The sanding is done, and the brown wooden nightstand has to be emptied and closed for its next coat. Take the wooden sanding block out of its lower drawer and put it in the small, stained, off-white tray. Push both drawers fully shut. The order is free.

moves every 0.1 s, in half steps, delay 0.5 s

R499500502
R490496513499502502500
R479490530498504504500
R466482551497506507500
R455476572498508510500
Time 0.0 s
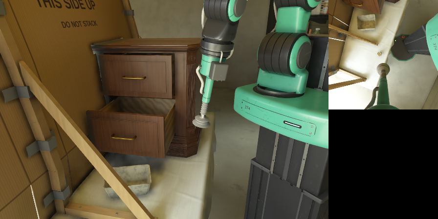C521 R522564383488599509598510517040e582448413

R451476588500512511500
R452476597502514512500
R456480603505514513500
R460486607507514514500
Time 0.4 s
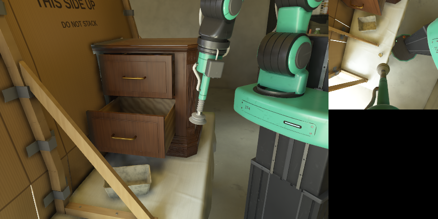C521 R520563387486599509598512515040e583448414

R469492608508514512500
R475496613509514510500
R481502615511514509500
R485506615513514510500
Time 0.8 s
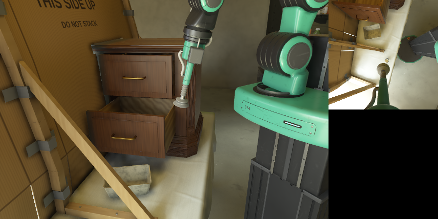C521 R510558405479597509598520506040e589448414

R490508613514514508500
R492510614515514506500
R490510615516516504500
R486510613517516501500
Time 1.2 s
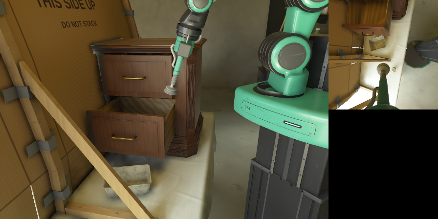C521 R504556428473595516596528498040e589448411

R482510612519518495500
R480510613521518491500
R476510611522520488500
R472510610524520484500
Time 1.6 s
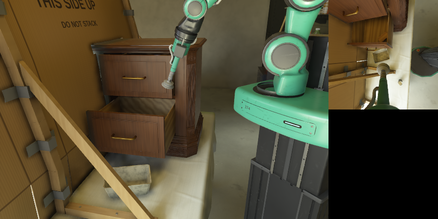C521 R502558452470592527594533491040e583448410

R469510606525522480500
R469510602524522478500
R472508601524520478500
R476508600524518479500
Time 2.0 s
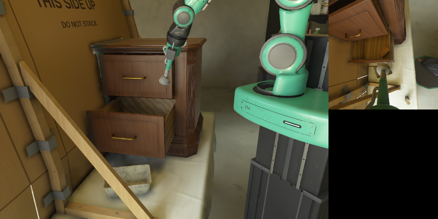C521 R499560476478588541594531483040e570449417

R486506596519516484500
R497504587513510490500
R505500573509504495500
R511498557
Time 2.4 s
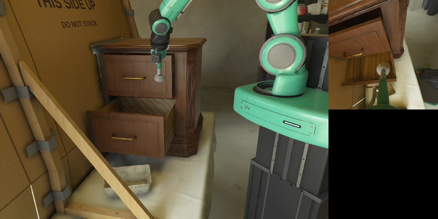C521 R493563498499582557594520473040e551456428

R512498544
R510498539
R513496548
R516494565
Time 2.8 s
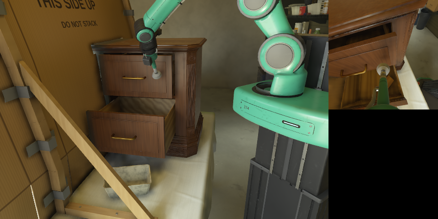C521 R491564518514575565593513465040e538467438

R522490578
R524492579
R522492563
R517492544
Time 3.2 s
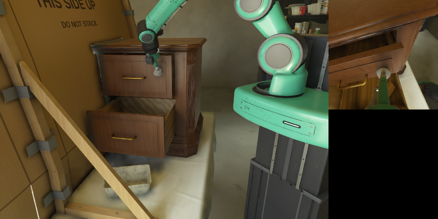C521 R492565527514574565593513466040e537469443

R510492528
R508492523
R508492523
hold
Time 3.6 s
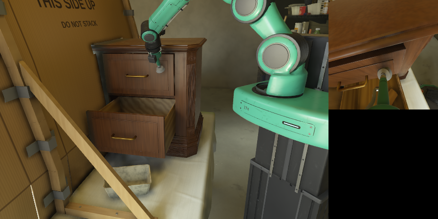C521 R495565539514574566593513466040e537473449

hold
R508494516
R504496500497500503500
R500502478495500507500
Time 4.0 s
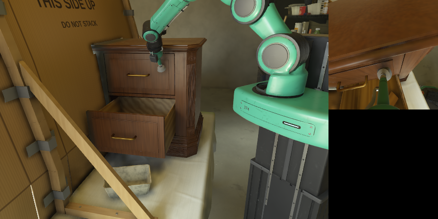C521 R496565542514574566593513466040e538474451

R497520460490502513500
R493542448483502519500
R490554446480502527500
R490560451479504530500
R489572454475508529500
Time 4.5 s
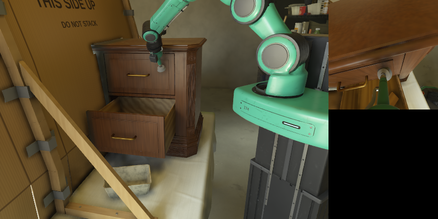C521 R496564542514574566593513466040e538474451

R485580457476514527500
R482590460476520522500
R479596461474524515500
R476594464475524509500
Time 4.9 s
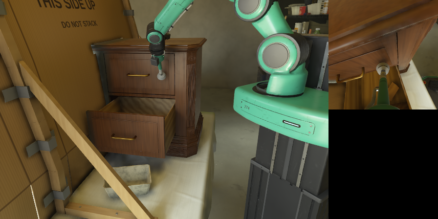C521 R495572534505581559590522462040e540471449

R473590465476526501500
R473582465476526495500
R475576466478526491500
R479562472481522488500
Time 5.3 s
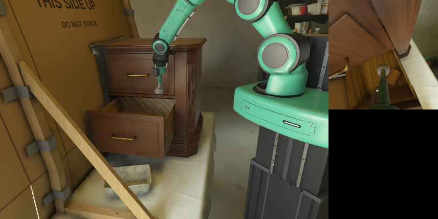C521 R492589524494589545580531449040e539475452

R484550476484520487500
R487532484489514491500
R492520488492508492500
R499508493
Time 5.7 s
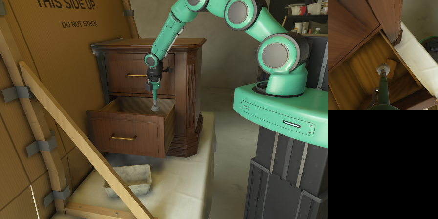C521 R486608517500596528568521430040e530489458

hold
hold
hold
hold
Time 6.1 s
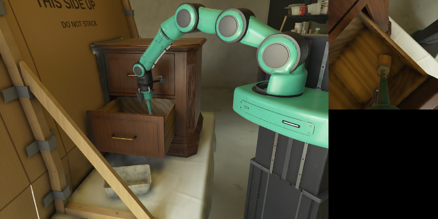C521 R482620512511598516558506419040e523504460

hold
hold
hold
R506516500500502500460
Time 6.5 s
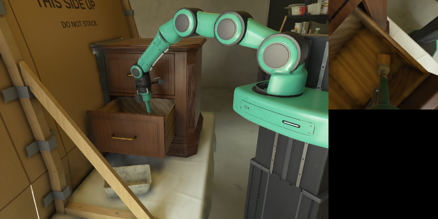C521 R482621512513598514557504418040e522506460

R509538504
R512562507
R511570511
R510564508
R508548506
R506532502
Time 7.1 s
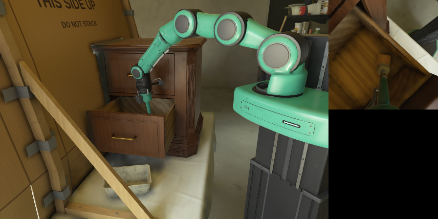C521 R483623512513598514556504417040e522507461

R504524502
R503520503
R503518503
hold
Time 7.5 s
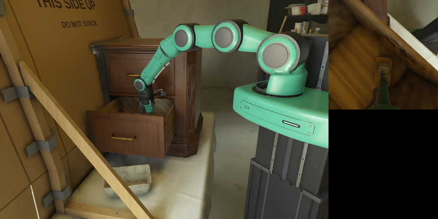C521 R485637514514598513556503417000e522518463

hold
hold
hold
R497488503
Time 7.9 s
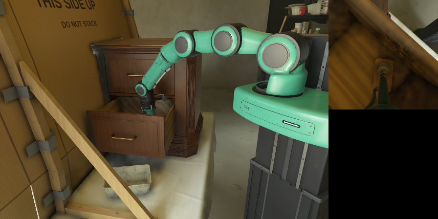C521 R485642515513598514556504417000e522524464

R495466502501500503500
R492442503503502503500
R490432503504502506500
R480420507506502511500
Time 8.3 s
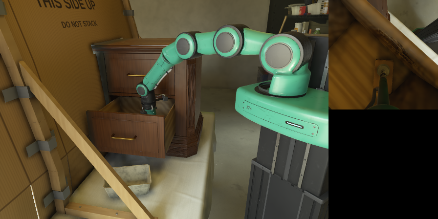C521 R486642515513598513556504417000e522525464

R470410509508504518500
R464402513510506523500
R464402513510506523500
R463400511510506523500
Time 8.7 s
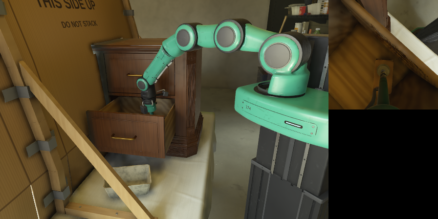C521 R485634515511598515556506417000e523518464

R461400506510506523500
R463402491509508525500
R468408472505508524500
R475422444501506520500
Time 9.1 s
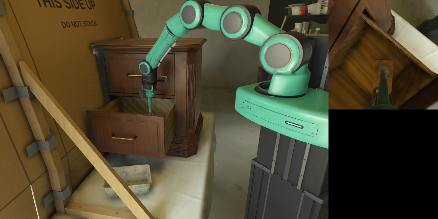C521 R480614517496598521551520416000e526500462

R484442424497504514500
R492468408493502506500
R499484398488502502500
R504500396486502498500
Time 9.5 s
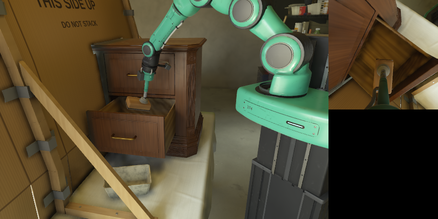C521 R473593516479594528541535416000e532484456

R506510396486500497500
R505522398488500493500
R504536402487500490500
R499558413488502487500
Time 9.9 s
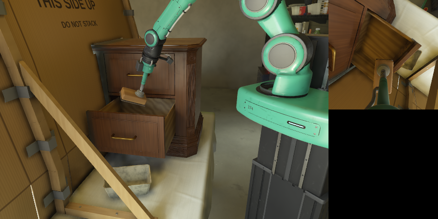C521 R471582499470592526536536414000e538471445

R492574430489504485500
R487590452492504482500
R483598473497502481500
R482604491499502480500
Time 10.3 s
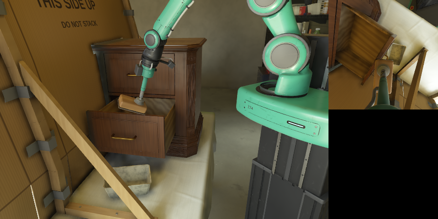C521 R473585476473595518536527411000e540466436

R479604504502504479500
R479606513502504479500
R479604515503502482500
R481604516503502482500
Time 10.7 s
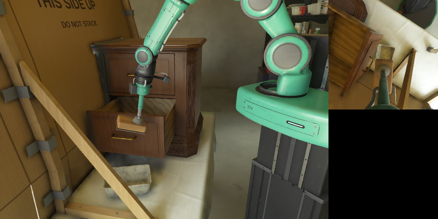C521 R472601463485598512536517408000e531473434

R481602516503502482500
R484592513502502486500
R487580510502502490500
R492558508
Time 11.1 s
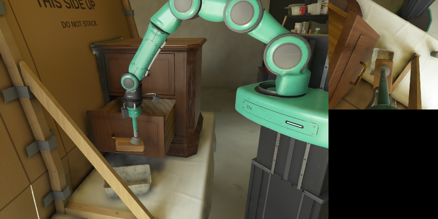C521 R468624464500599512537512408000e516492437

R498540506
R496518505
hold
hold
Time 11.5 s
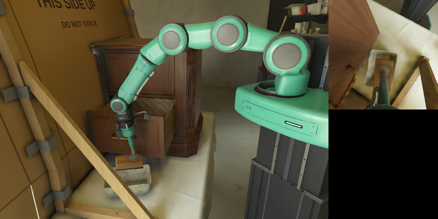C521 R465644467512598513536508407000e508517439

hold
hold
R497502501501500498500
R496502500
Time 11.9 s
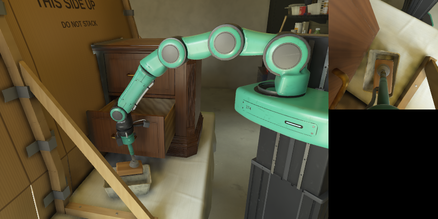C521 R465651467513598514536508407000e507527439

R493502501
hold
R497502501
hold
R497502501
R499516502
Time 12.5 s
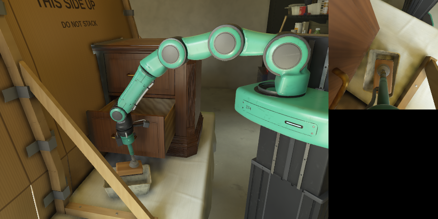C521 R465651467513598514536508407000e507528439

R500534504
R504556506501498498500
R503570508
R503576508503498499500
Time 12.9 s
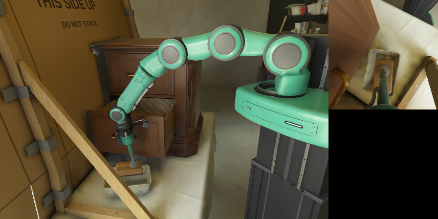C521 R464652468513598514536508407000e507528439

R499568508
R498552506
R498536504
R497524503
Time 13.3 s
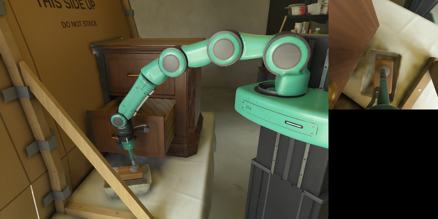C521 R465660468513598514537508407000e508535439

R497522503500500500530
R497514503
R497508501
hold
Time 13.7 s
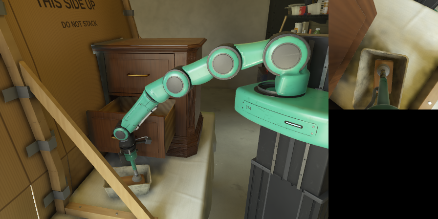C521 R466673470513598515538509408000e511551439

hold
hold
R505498498
hold
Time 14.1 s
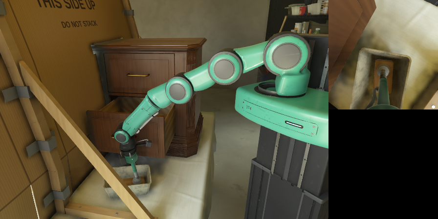C521 R466675470513598515538509408040e513557438

hold
hold
hold
hold
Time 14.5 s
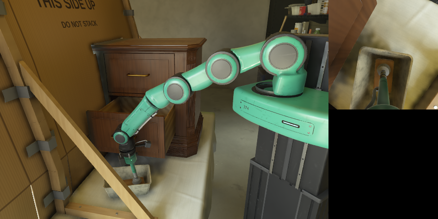C521 R465676470513598515538509408040e512557438

R505498498
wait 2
R502494501
R501478498
R499456497e481434505
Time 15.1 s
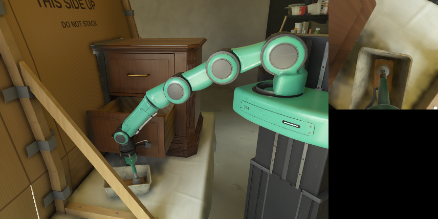C521 R466676470513598515538509408040e512556438

R497432492504498502500e471402501
R496420488507496503500
R490412483515490506500
R491416479522486509500
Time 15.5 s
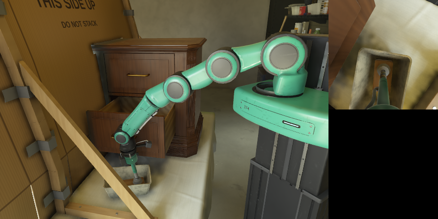C521 R466676470513598515538509408040e512555438

R493412475528482511500
R499406476528482511500
R505398483526482511500
R509396493526484506500
